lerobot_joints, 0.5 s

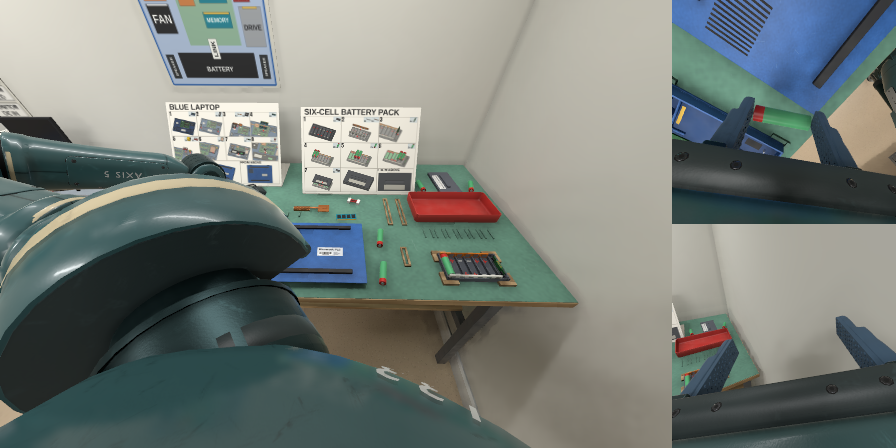R joints 30 126 -13 139 23 -12 -92, 431 -264 435, 93 35 -11, 37 -89 28, 110. L joints 68 140 -95 133 -90 62 -25, 111 500 74, 4 -1 -100, -28 -96 0, 64. Torso joints 355. Base. Head 53 42. Camera 79 66 489, 45 59 -67, 80 -60 0
{"right_j1.pos": 30.2, "right_j2.pos": 125.8, "right_j3.pos": -12.5, "right_j4.pos": 139.0, "right_j5.pos": 23.5, "right_j6.pos": -11.8, "right_j7.pos": -91.5, "right_grip.pos": 100, "left_j1.pos": 67.7, "left_j2.pos": 140.4, "left_j3.pos": -95.3, "left_j4.pos": 132.6, "left_j5.pos": -89.7, "left_j6.pos": 62.1, "left_j7.pos": -25.4, "left_grip.pos": 58, "t1.pos": 354.9, "forward.pos": 0.0, "left.pos": 0.0, "turn_left.pos": 0.0, "pan.pos": 53.1, "tilt.pos": 42.3}

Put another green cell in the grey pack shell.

{"right_j1.pos": 30.2, "right_j2.pos": 126.0, "right_j3.pos": -12.4, "right_j4.pos": 138.9, "right_j5.pos": 23.6, "right_j6.pos": -11.6, "right_j7.pos": -91.5, "right_grip.pos": 100, "left_j1.pos": 71.9, "left_j2.pos": 121.9, "left_j3.pos": -90.2, "left_j4.pos": 139.8, "left_j5.pos": -94.8, "left_j6.pos": 60.1, "left_j7.pos": -3.7, "left_grip.pos": 48, "t1.pos": 354.1, "forward.pos": 0.0, "left.pos": 0.0, "turn_left.pos": 0.0, "pan.pos": 52.9, "tilt.pos": 42.3}
